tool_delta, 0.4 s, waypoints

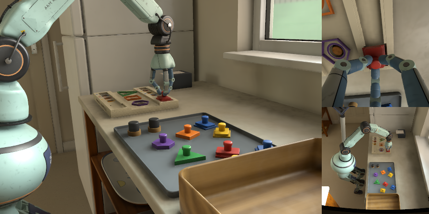R -1 256 1196, 0 100 -1, 96 0 -28, 16, tips 0 -15 147, 13 8 147, -15 9 147. Base. Camera 321, -1 26 97, 100 5 0

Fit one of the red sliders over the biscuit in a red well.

R500502514500500499484t500515493i481489488m519488489 B500500500
